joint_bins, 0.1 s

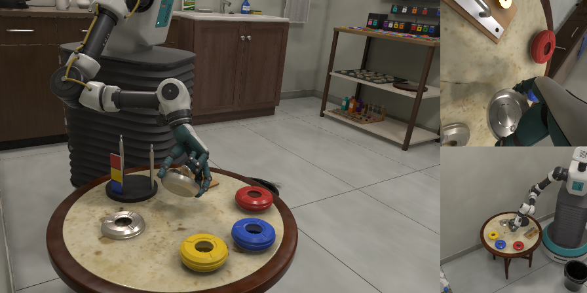R joints 3 39 111 9 -71 -38, 437 -493 593, 3 -78 -63, 74 44 -50, 91, tips 15 -5 124, 24 102 125, 6 100 125, -10 42 56, -22 41 51. Torso joints 138. Base. Camera 791 -1237 1030, -30 87 -38, 93 35 6

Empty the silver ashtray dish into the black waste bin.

124 138 128 143 135 140 202 128 128 128 128 128 128 128 128 128 128 128 128 128 128 128 128 128 128 128
